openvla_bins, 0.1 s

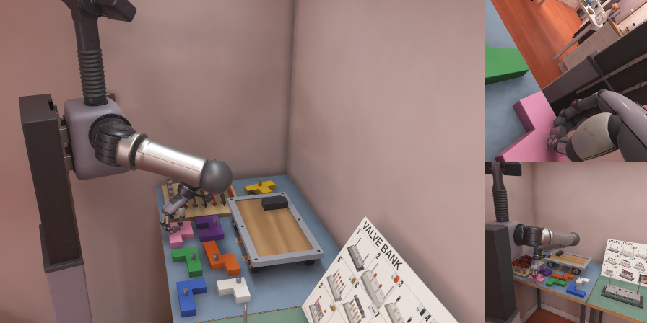R -220 216 1548, -1 91 42, -88 19 -43, 11, tips 13 27 104, 20 51 105, 5 51 105, -8 34 56. Base. Camera 873, 1 -91 -42

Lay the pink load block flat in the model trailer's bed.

128 128 128 128 128 128 0 128 130 127 128 127 128 128 127 127 128 128 128 128 128 128
